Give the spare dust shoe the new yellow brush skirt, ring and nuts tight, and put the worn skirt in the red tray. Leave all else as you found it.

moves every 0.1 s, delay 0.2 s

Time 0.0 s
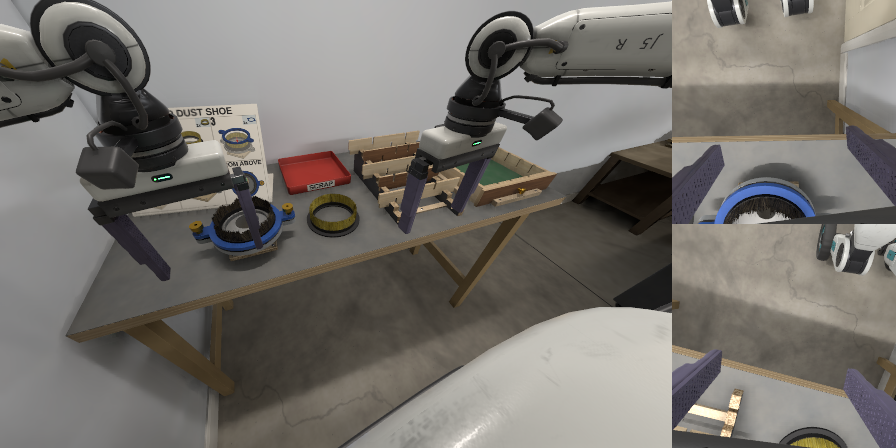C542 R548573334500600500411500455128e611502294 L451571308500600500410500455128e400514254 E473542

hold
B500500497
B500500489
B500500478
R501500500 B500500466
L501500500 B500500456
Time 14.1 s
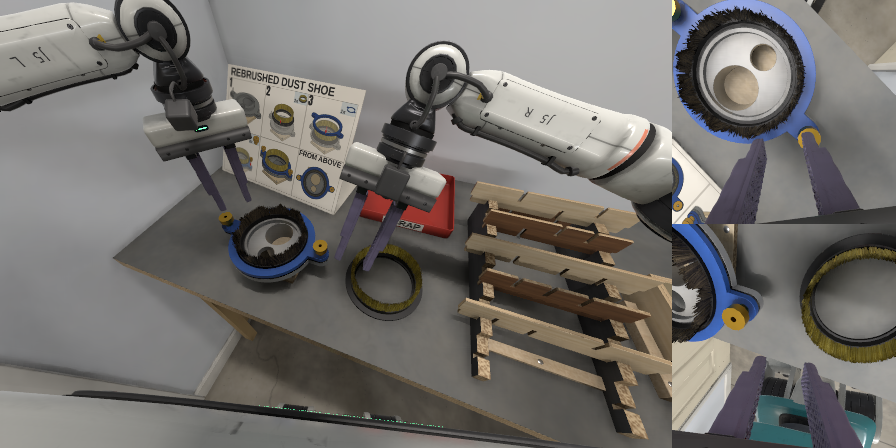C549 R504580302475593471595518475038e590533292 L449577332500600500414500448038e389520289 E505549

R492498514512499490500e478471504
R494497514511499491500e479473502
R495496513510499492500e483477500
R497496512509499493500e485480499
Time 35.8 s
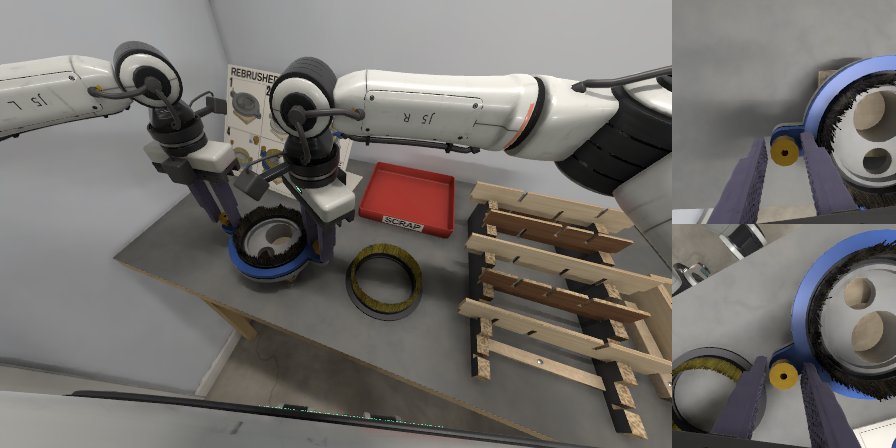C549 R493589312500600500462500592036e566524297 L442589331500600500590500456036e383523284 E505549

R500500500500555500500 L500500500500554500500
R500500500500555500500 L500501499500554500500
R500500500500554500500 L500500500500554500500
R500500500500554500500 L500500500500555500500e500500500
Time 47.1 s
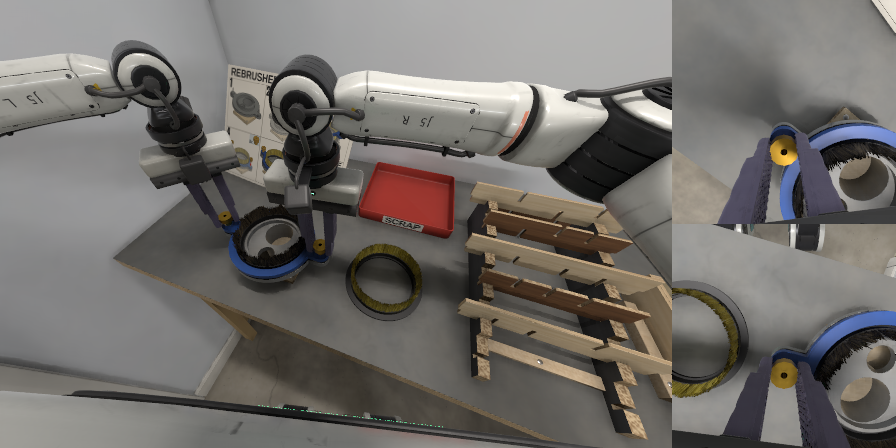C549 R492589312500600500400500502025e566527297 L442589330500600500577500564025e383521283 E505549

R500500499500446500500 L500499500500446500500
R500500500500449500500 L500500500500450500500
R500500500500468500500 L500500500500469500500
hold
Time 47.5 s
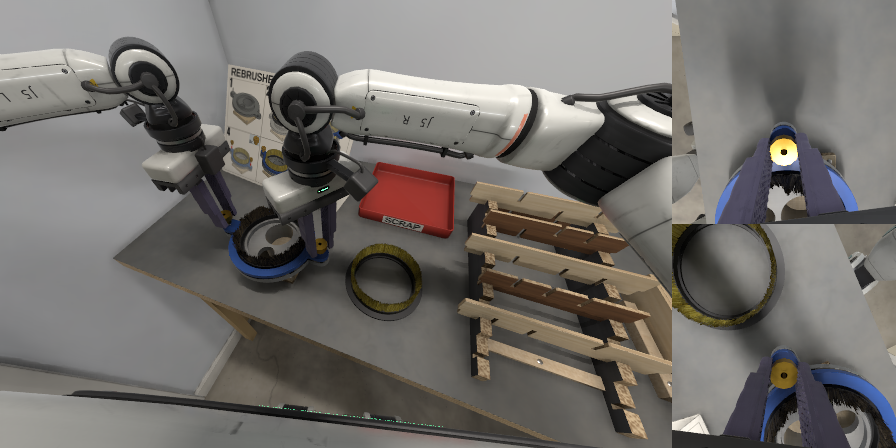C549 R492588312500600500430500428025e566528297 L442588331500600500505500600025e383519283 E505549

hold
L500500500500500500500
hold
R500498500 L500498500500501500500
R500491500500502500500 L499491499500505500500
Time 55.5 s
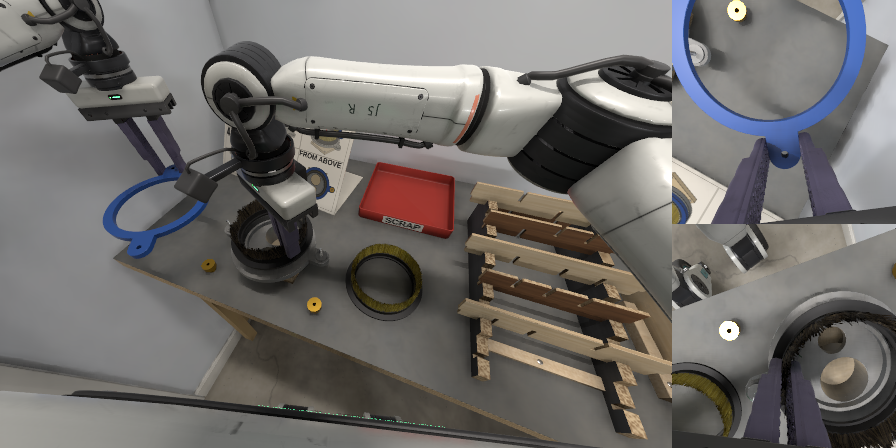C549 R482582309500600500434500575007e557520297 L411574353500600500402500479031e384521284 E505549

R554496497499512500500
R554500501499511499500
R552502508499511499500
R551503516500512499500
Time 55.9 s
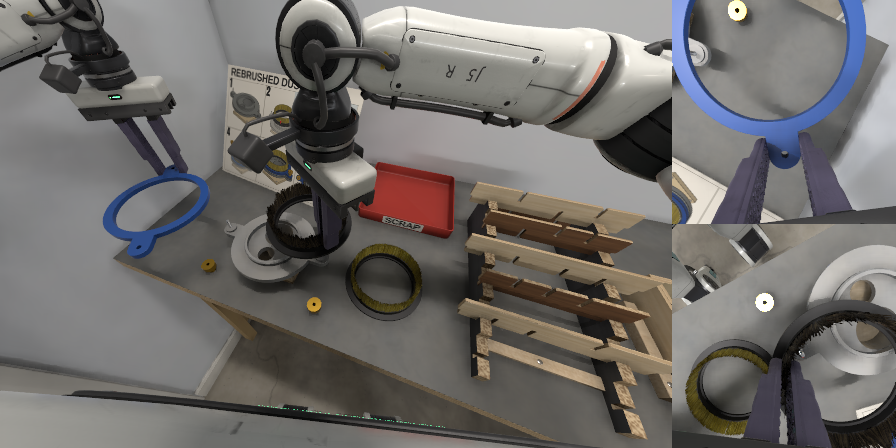C549 R505577308499600500449499586007e579519294 L411574353500600500402500479031e384521284 E505549

R547504525500512500500
R542505533500511500500
R538506539500511499500
R534506541500512499500
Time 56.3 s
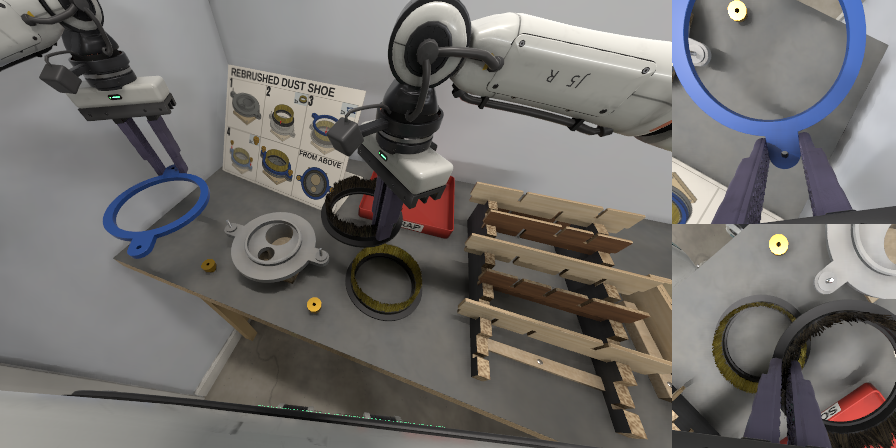C549 R524578316499600500463500593007e595522288 L411574353500600500402500479031e384521284 E505549

R533507543501512500500
R532509543501511500500
R530514542501511499500
R527520539502511499500
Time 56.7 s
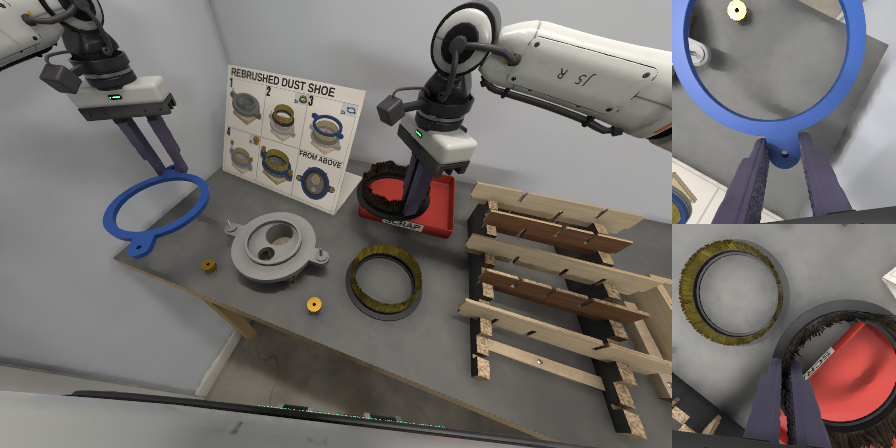C549 R540581334499600499480501598007e597525288 L411574353500600500402500479031e384521284 E505549

R520527528502507500500
R512528517501503500500
R505518508
R500506502
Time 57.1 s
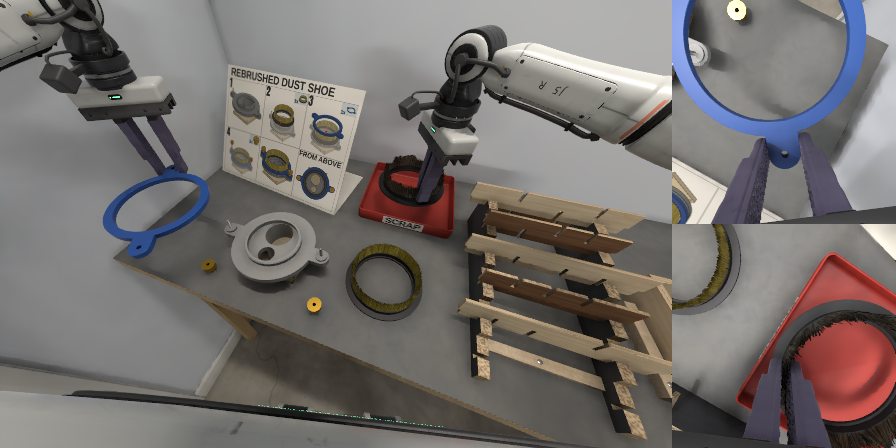C549 R550591348499600499493501600007e595530289 L411574353500600500402500479031e384521284 E505549

R499500500
hold
R500502501
R500512504
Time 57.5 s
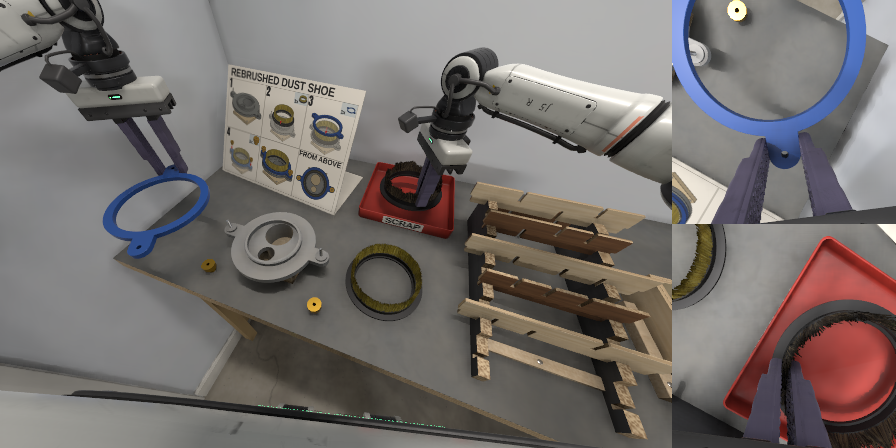C549 R551594350500600500494500600007e595531289 L411574353500600500402500479031e384521284 E505549

R501522507501500500500
R501523505
R501518502
R500512500e500502501
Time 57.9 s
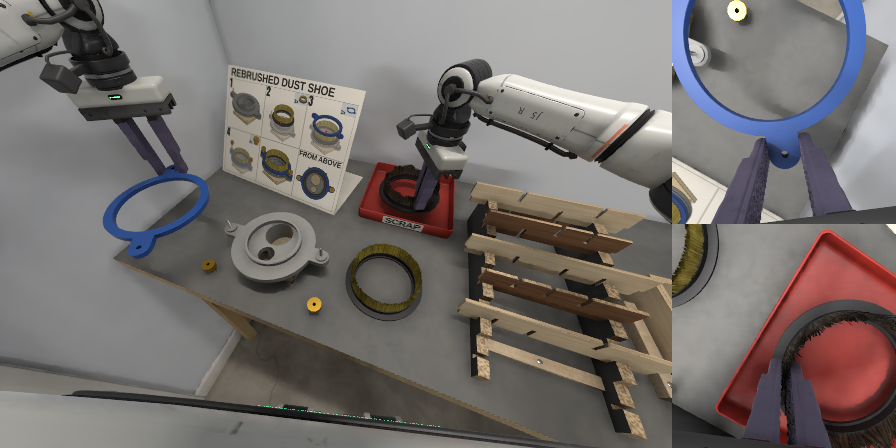C549 R551602352500600500494500600007e594534290 L411574353500600500402500479031e384521284 E505549

R500508500500500500523
R499503500
hold
R500500500
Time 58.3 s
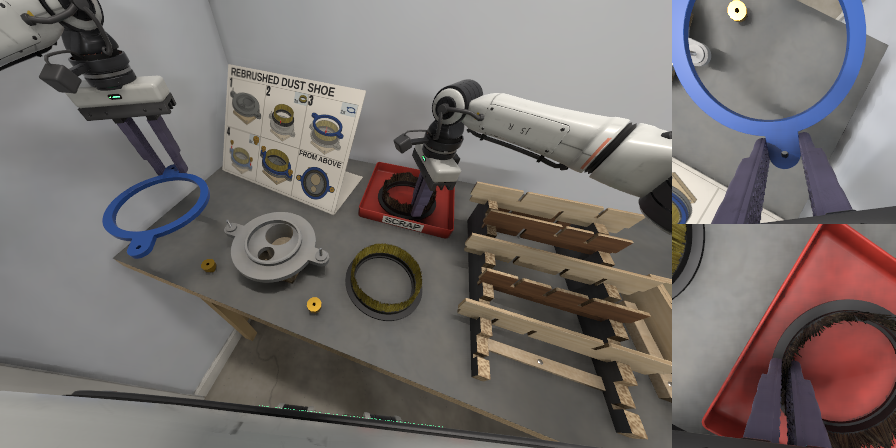C549 R551606352500600500494500600007e594535290 L411574353500600500402500479031e384521284 E505549

hold
hold
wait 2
R500482500
R500465497500499500506
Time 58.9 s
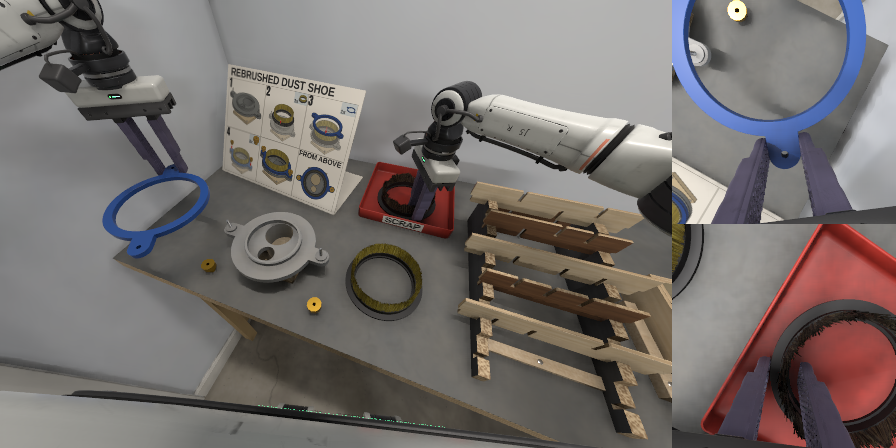C549 R551606352500600500494500600030e594535290 L411574353500600500402500479031e384521284 E505549

R496464485500494500500
R492473470500489500500
R490484459500487500500
R488494453499486500500
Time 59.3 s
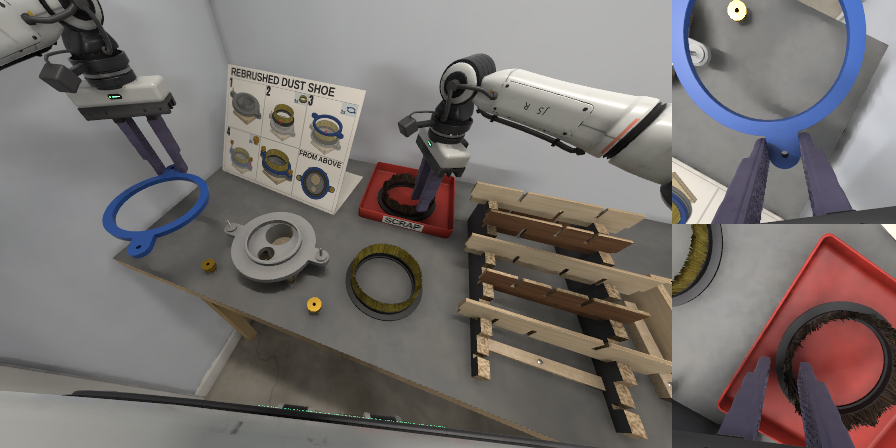C549 R550593347500600500487500599035e598529287 L411574353500600500402500479031e384521284 E505549

R487499450499486500500
R487501450499486500500
R487501450499486500500
R486501450498486500500
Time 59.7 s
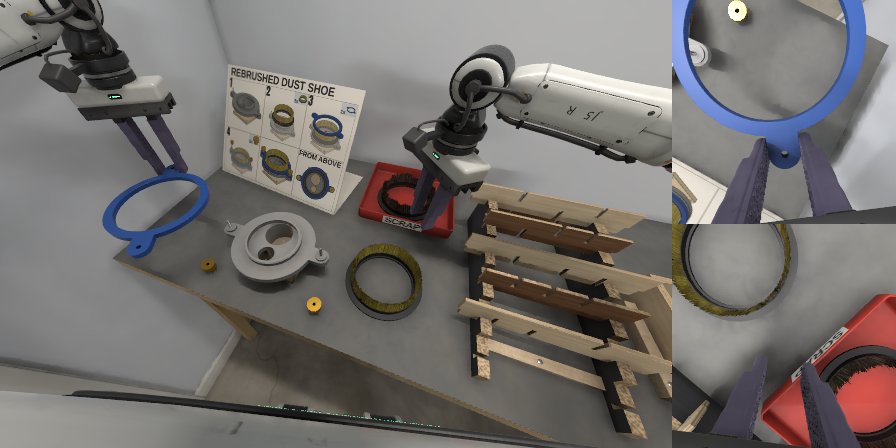C549 R544590324500600501464499593036e607529282 L411574353500600500402500479031e384521284 E505549

R486500450498485500500e506497495
R487500450499486500500e504495496
R489501456499488500500
R491501465499490500500
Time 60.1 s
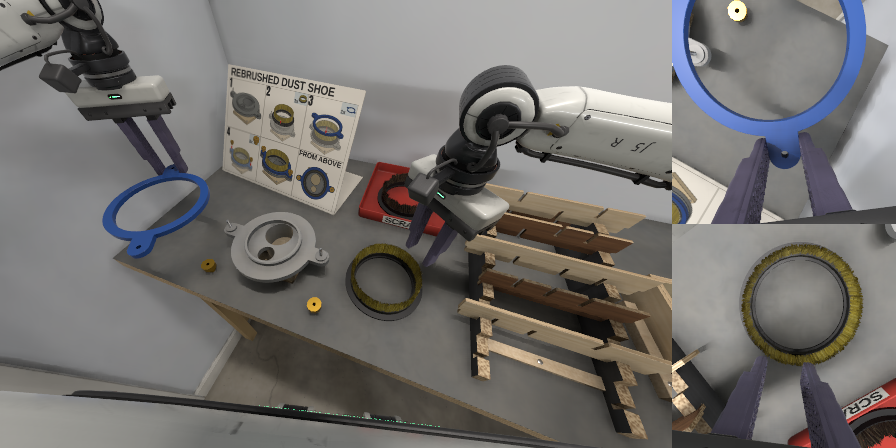C549 R538590302500600501445499583036e610527279 L411574353500600500402500479031e384521284 E505549

R494501480
hold
hold
R500500500499499501500
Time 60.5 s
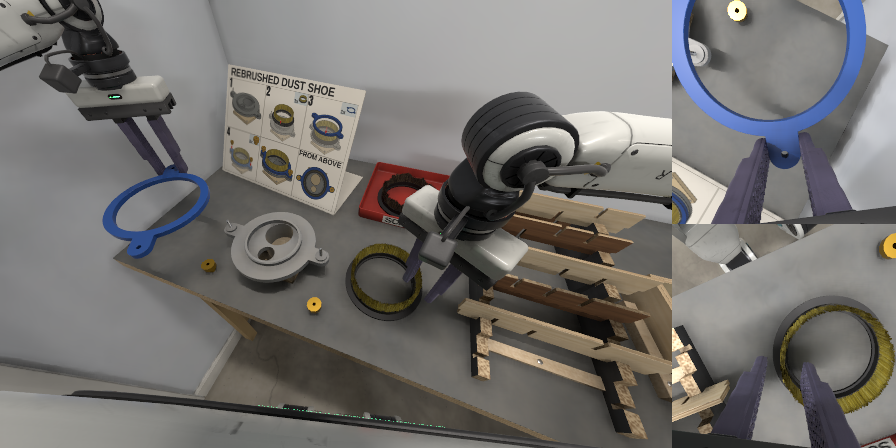C549 R536591293501600501437499578036e609527279 L411574353500600500402500479031e384521284 E505549

hold
hold
R500517500
R500532500
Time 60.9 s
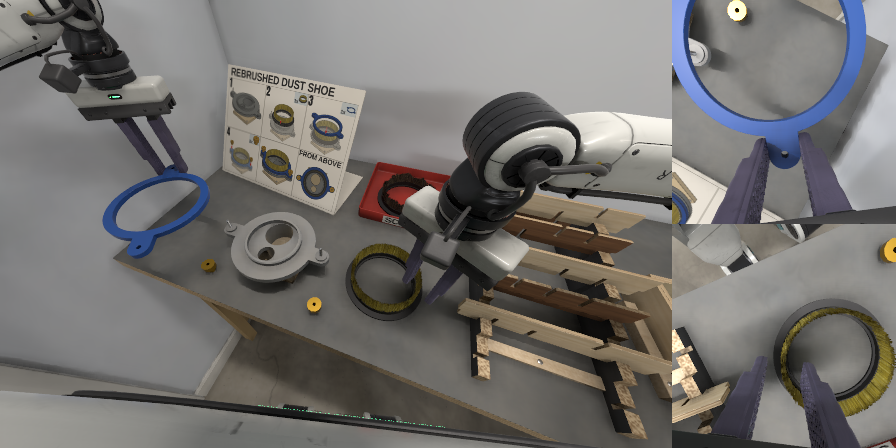C549 R536591293500600500437500577036e610528279 L411574353500600500402500479031e384521284 E505549

R500533499
R500527499
R500519500
R499512500
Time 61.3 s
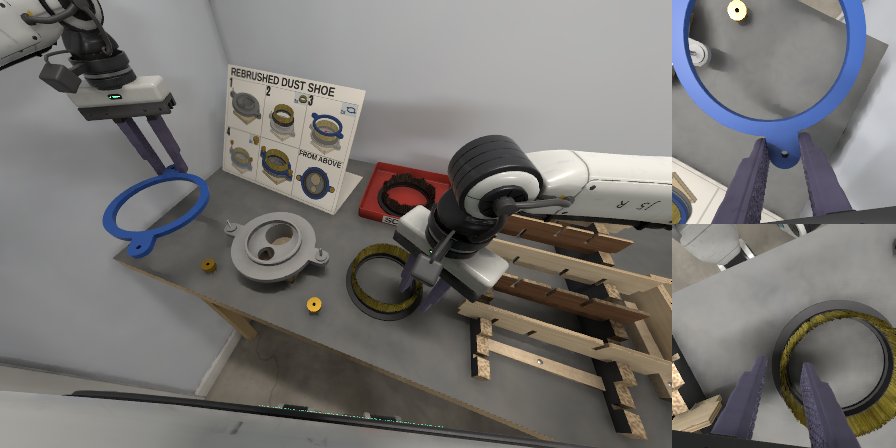C549 R536604292500600500437500578036e610535279 L411574353500600500402500479031e384521284 E505549

hold
R500501500
hold
R500500500500500500464
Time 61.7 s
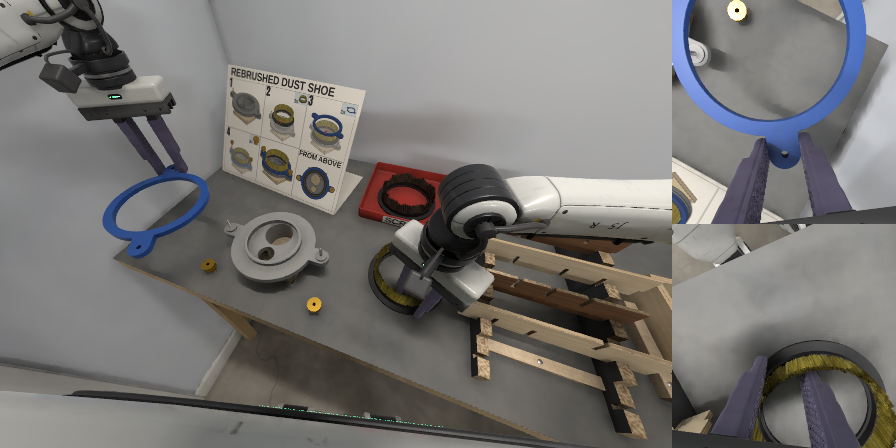C549 R536607292500600500437500578036e610537279 L411574353500600500402500479031e384521284 E505549

hold
hold
hold
hold
hold
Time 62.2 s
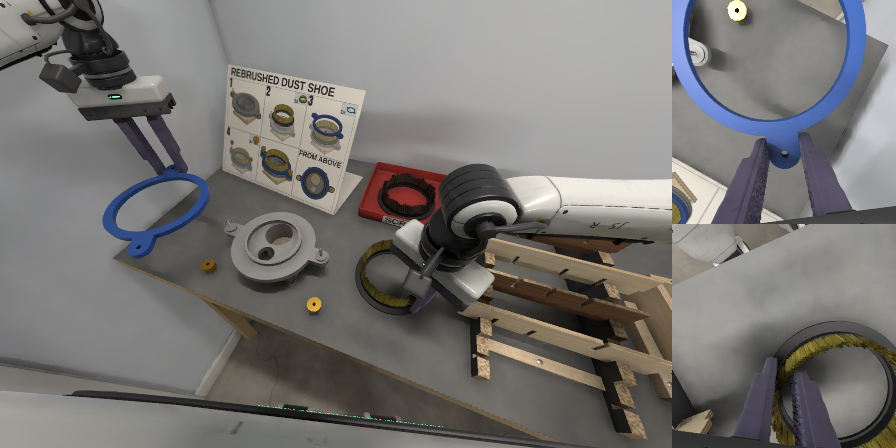C549 R536607292500600500437500578007e610537279 L411574353500600500402500479031e384521284 E505549

hold
hold
R500490500
R500478500
R500465500e498478500
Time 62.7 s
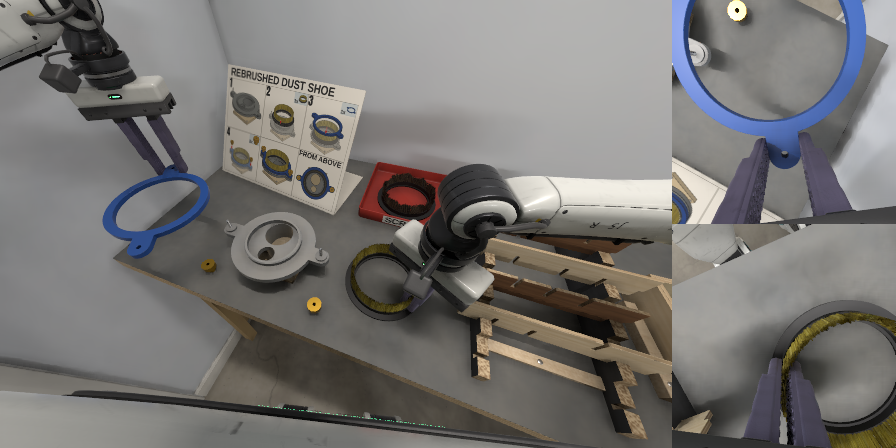C549 R535605292500600500437500578007e610536279 L411574353500600500402500479031e384521284 E505549

R499455500
R495450502
R488452504
R471467508500499500500
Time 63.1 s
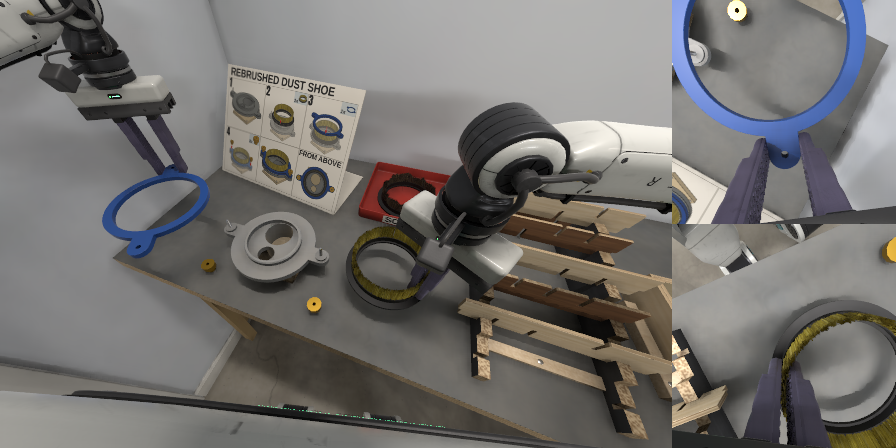C549 R535587293500600500437500578007e609525280 L411574353500600500402500479031e384521284 E505549

R456483512500498500500
R449493515
R448498516501499500500
R448500515501498501500e449494517
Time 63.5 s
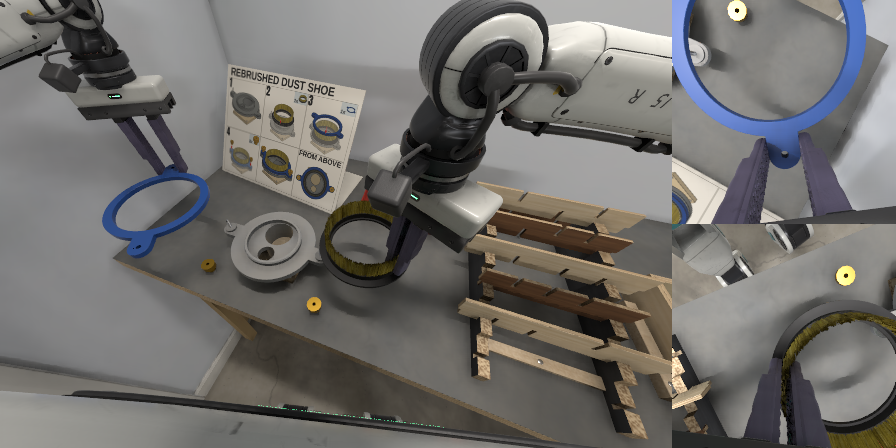C549 R518577297501600499436501576006e592519289 L411574353500600500402500479031e384521284 E505549

R447500515e451493512
R447501516501499501500e450497509
R448503516501499501500
R454510514501498501500
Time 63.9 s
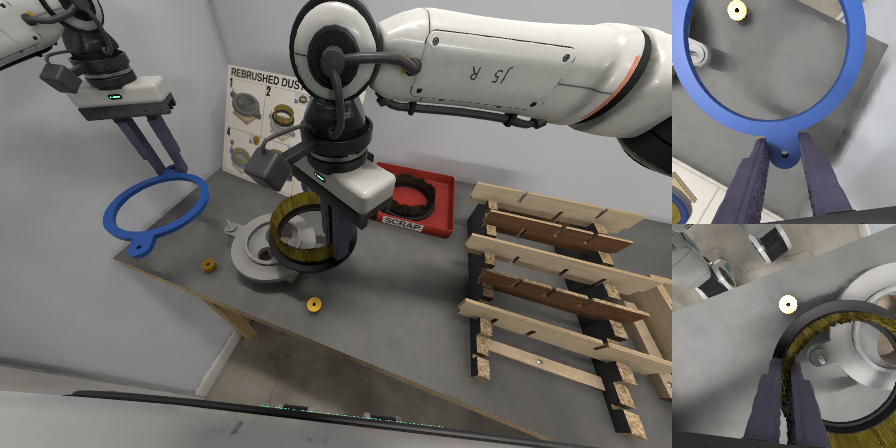C549 R495577304501600499434502575006e568517295 L411574353500600500402500479031e384521284 E505549

R462517512
R478520507
R493518503
R500511501
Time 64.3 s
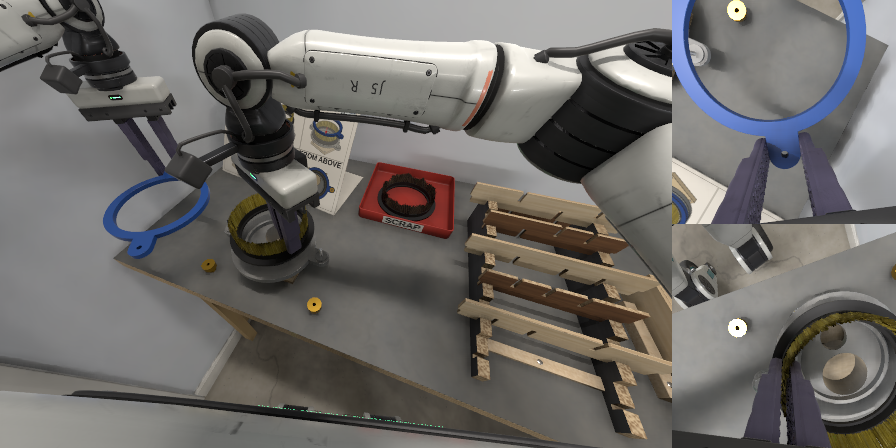C549 R479583308501600499433502574006e552520296 L411574353500600500402500479031e384521284 E505549

R501504501
R500501501
hold
hold
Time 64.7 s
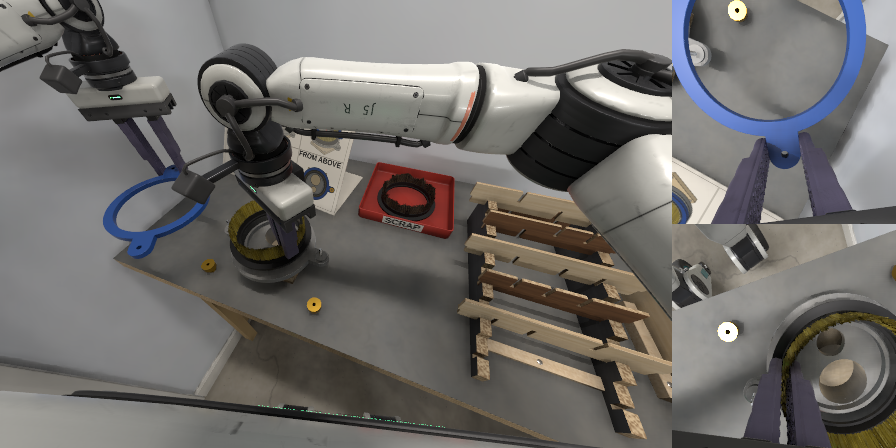C549 R478586309500600499433501574007e552522297 L411574353500600500402500479031e384521284 E505549

R500504500
R500509500
R500511500
R500509500
R500507501
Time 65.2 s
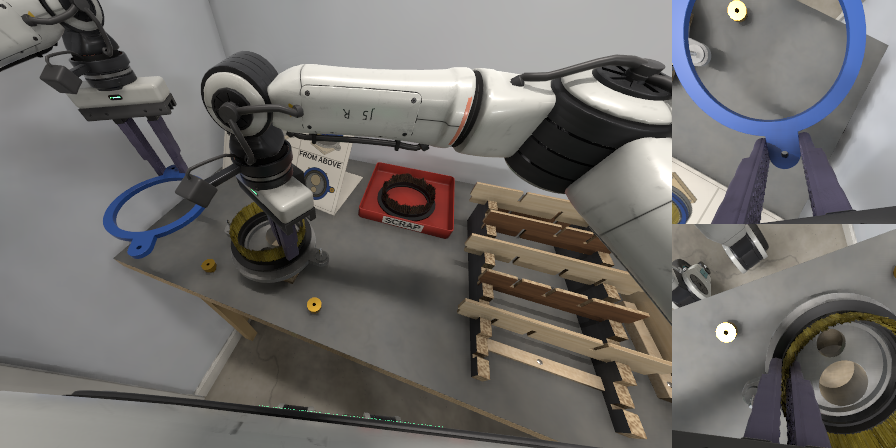C549 R478589309500600499433501574006e552524297 L411574353500600500402500479031e384521284 E505549

R500505501501500500523
R500503500
hold
hold
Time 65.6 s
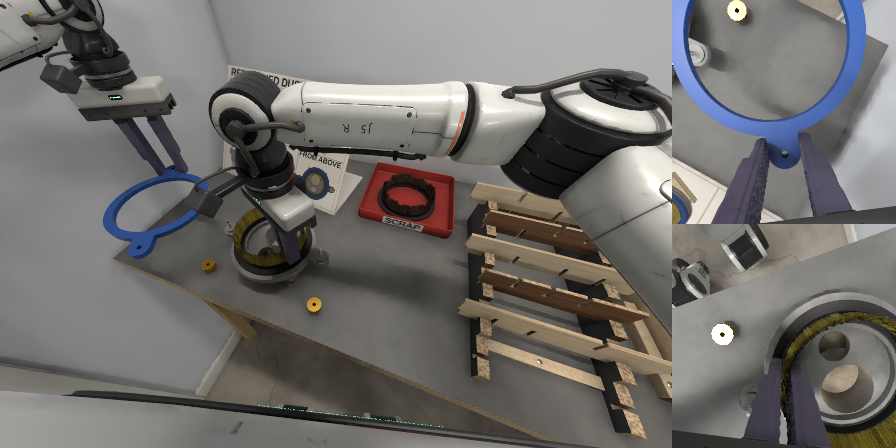C549 R478592309500600500433500574007e552525297 L411574353500600500402500479031e384521284 E505549

hold
hold
hold
hold
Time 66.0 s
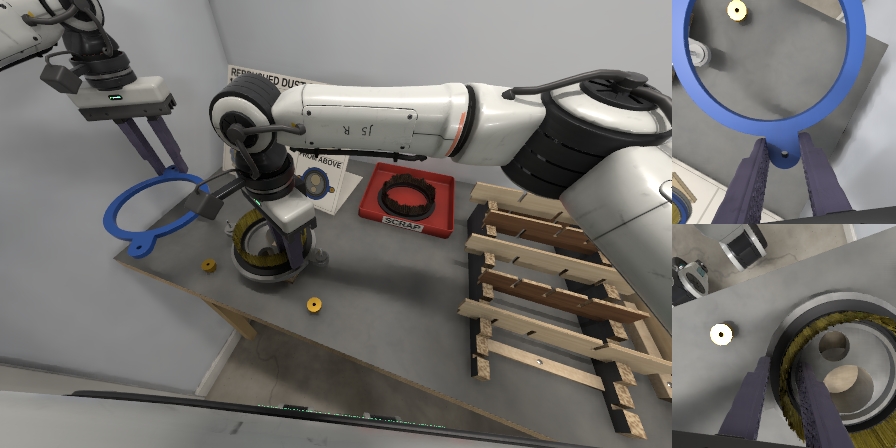C549 R478592309500600500433500574029e552525297 L411574353500600500402500479031e384521284 E505549

R500482500500499500500
R501466498500495500513 L501500499500498500500
R505467491500478500500 L508499493500491500500
R511478482500459500500 L517499487500483500500
R516489476500451500500 L528499481499474500500
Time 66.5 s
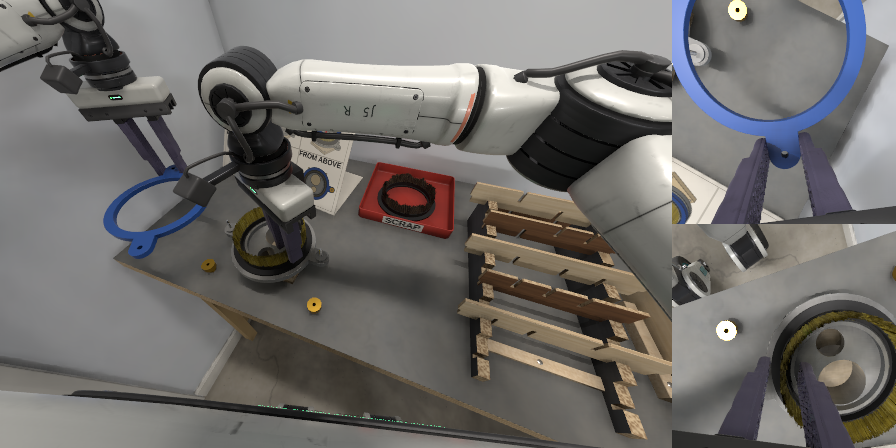C549 R479583308500600500427500568029e553520296 L411575353500600500403500476031e384521284 E505549

R518498472499451500500 L535500476499467499500
R517510473499451499500 L538500473499463499500e499494497
R514520477500450499500 L539500472499461499500
R510528485499450500500 L539503472499463499500
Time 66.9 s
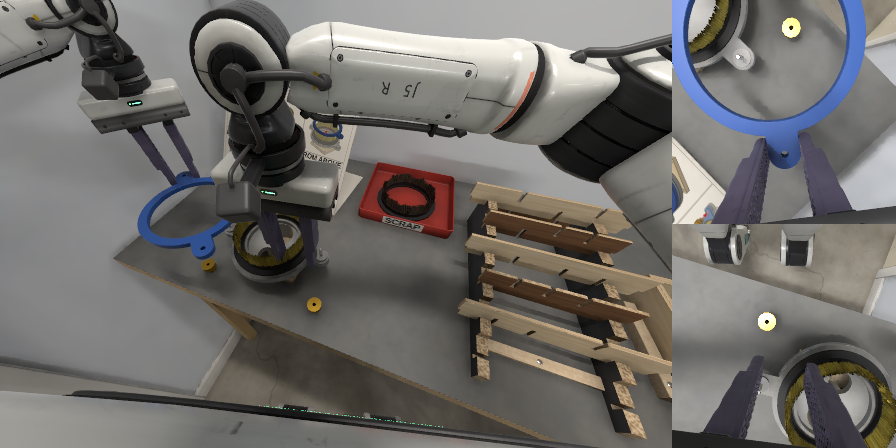C549 R486579297500600500400499502043e561522297 L424574344500600501422500437031e382520282 E505549

R506532492499451500500 L537507474499468499500
R502533496500453499500 L527513481499481499500
R500530498500458499500 L516518488
R500518500500475500500 L507517495
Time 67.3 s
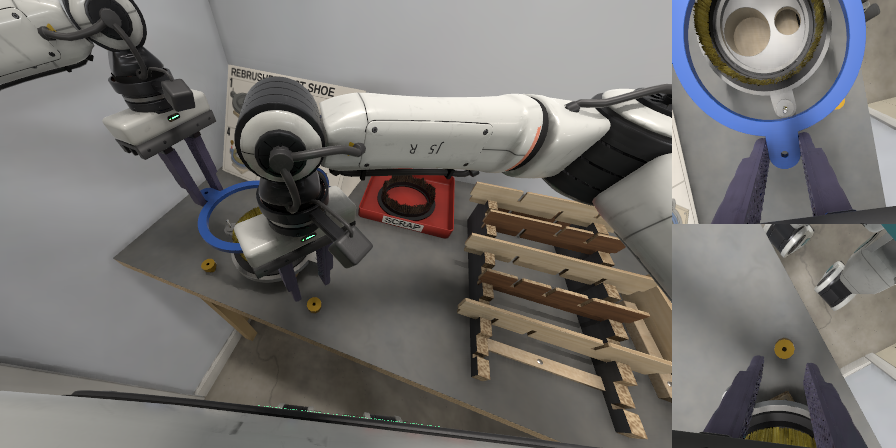C549 R489591291500600500426500433043e564531298 L440576332500600501463501407031e384519283 E505549

R500506501500492500500 L502512499
R500500500 L501506500
hold
hold
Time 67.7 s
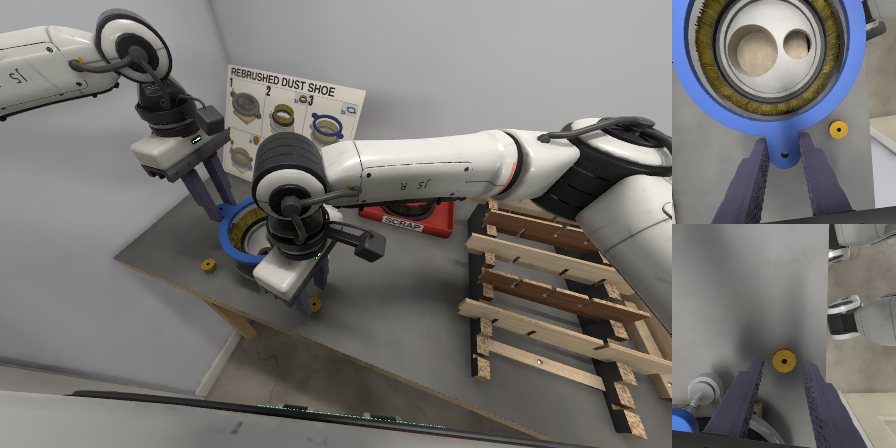C549 R489598291500600500451500413042e564534298 L443583330500600500465500406031e384521284 E505549

hold
L500505499
L500510499500499500500
L500511500
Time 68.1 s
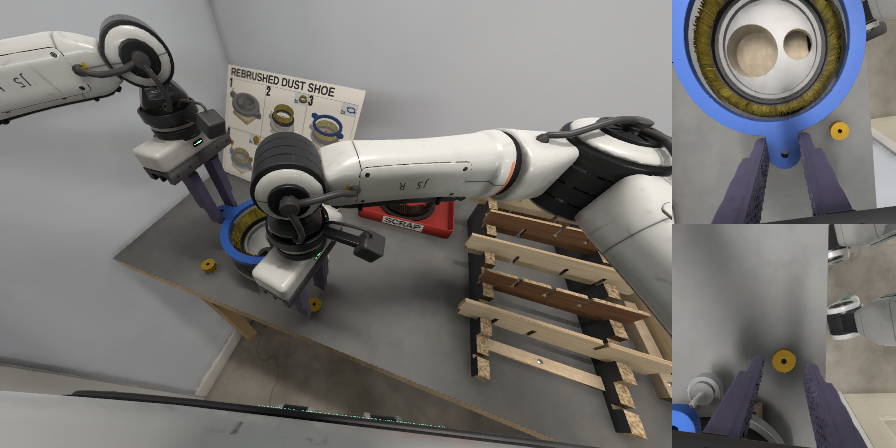C549 R489598291500600500450500413042e564534298 L443584330500600500465500406031e384522284 E505549

L500511500
L500509500
L500506500
L500503500
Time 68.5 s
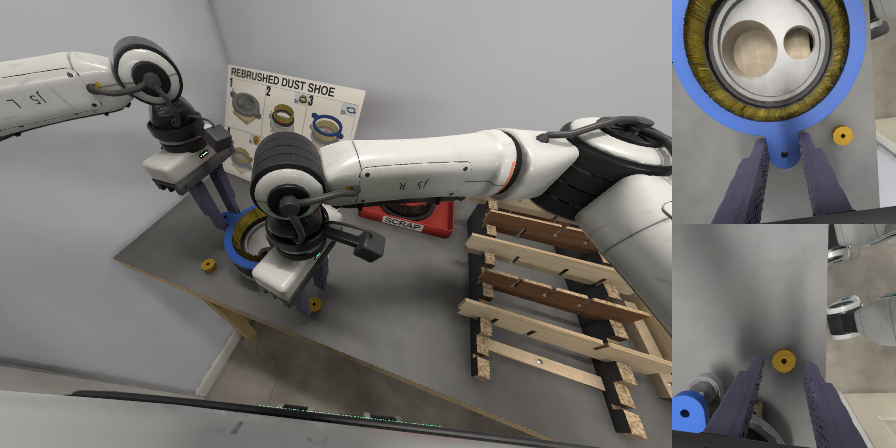C549 R489598291500600500450500413042e564533298 L443589330500600500466500406031e384524284 E505549

hold
hold
L500505500
L500510500
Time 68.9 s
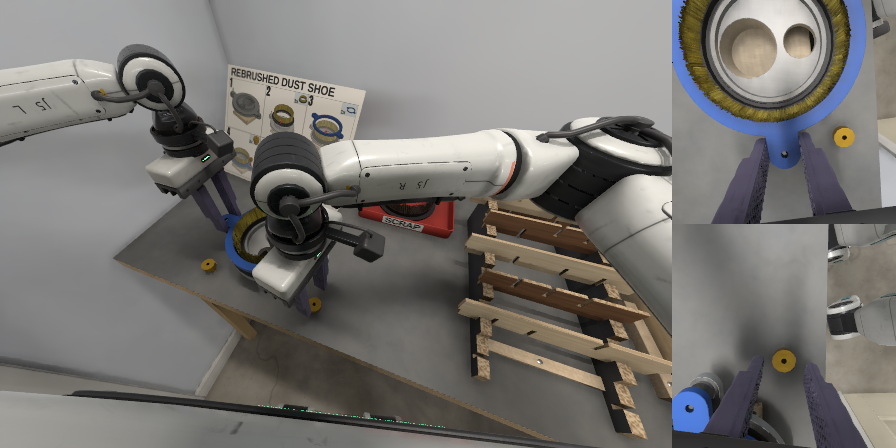C549 R489598291500600500450500413042e564533298 L443590330500600500466500406031e383524284 E505549

L500510500
L500507500500500500512
L501504500
hold
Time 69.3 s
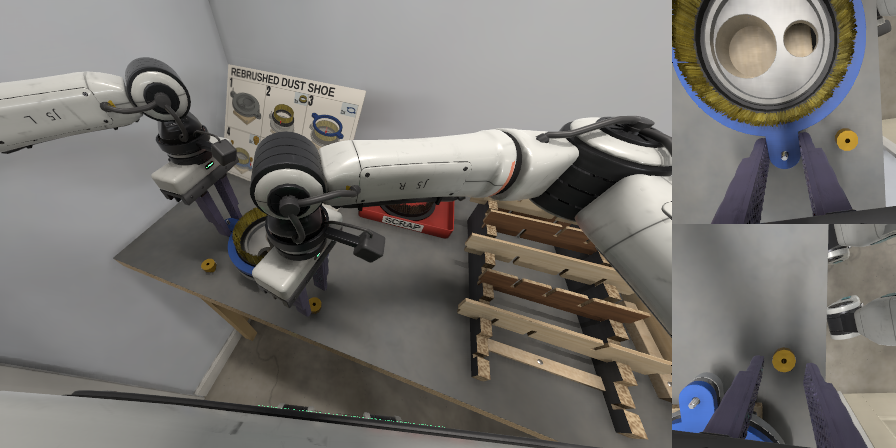C549 R489598291500600500450500413042e564533298 L443594330500600500466500406032e383526284 E505549

hold
hold
hold
L500482500500499500500e500489498
L499466499500495500500
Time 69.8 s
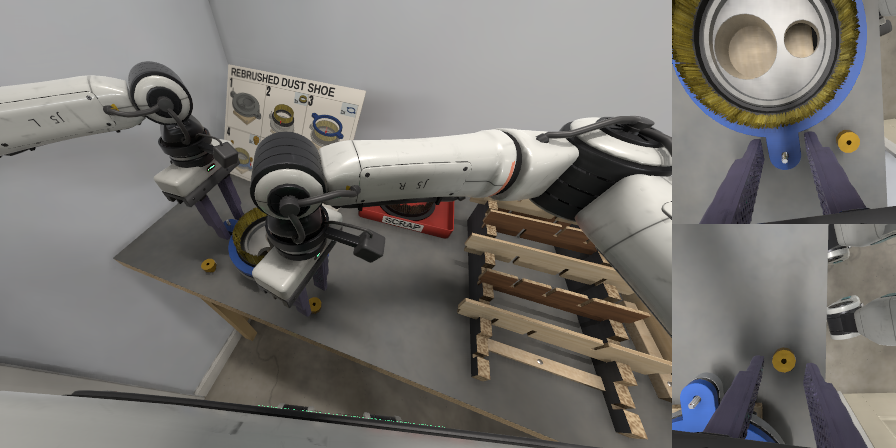C549 R489598291500600500450500413042e564533298 L443593330500600500466500406043e383526284 E505549

L494467492500478500500
L488478485500459500500
L484489479500451500500
L481498475499450500500
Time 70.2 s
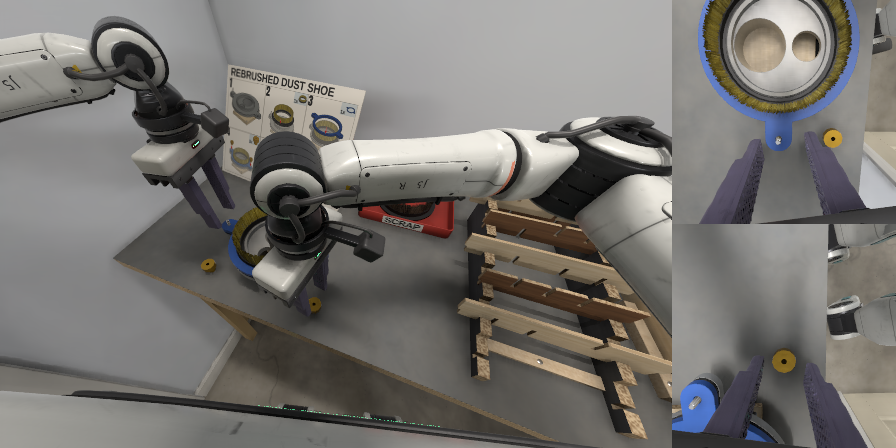C549 R489598291500600500450500413042e564533298 L440581325500600501508501400043e381521281 E505549

L481507476499450500500e482504476
L484515479500450500500e484505477
L489523484500450500500
L493529490499450500500
